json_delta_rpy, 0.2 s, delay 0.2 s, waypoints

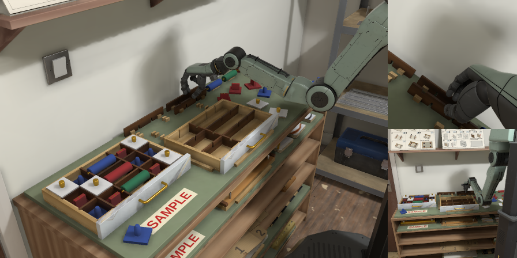R 740 -203 77, 28 -11 -95, 88 -36 30, 18, tips 20 38 149, 31 74 150, 9 75 150, -13 48 79. Base. Camera 392 1222 777, 20 -84 -51, -97 -23 -1

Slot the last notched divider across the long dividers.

{"arm": {"position": {"x": -0.3, "y": 0.5, "z": -1.9}, "rotation": {"roll": -0.5, "pitch": -0.3, "yaw": -0.3}, "thumb": {"thumb_x": 0.0, "thumb_y": -0.1, "thumb_z": 0.0}, "middle": {"middle_x": 0.3, "middle_y": -0.5, "middle_z": 0.0}, "ring": {"ring_x": 0.0, "ring_y": 0.2, "ring_z": -0.4}}, "base": {"forward": 0.1, "left": 0.0, "turn_left": 0.1}}
